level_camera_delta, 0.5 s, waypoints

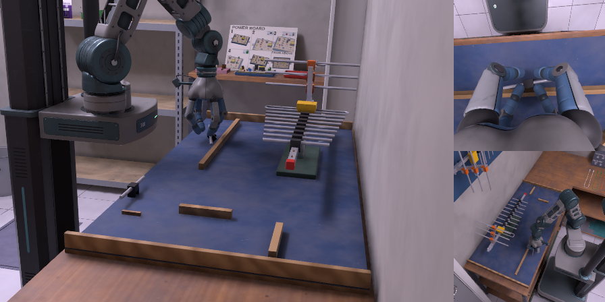R -51 393 1510, 1 100 -2, 87 0 49, 32, tips 0 -25 157, 25 0 157, 0 26 157, -28 0 158. Base. Camera 445, 1 29 96, 100 -3 0

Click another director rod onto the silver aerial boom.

R501504503502499501497t500500500i500500499m500496499r511500498 B500500500
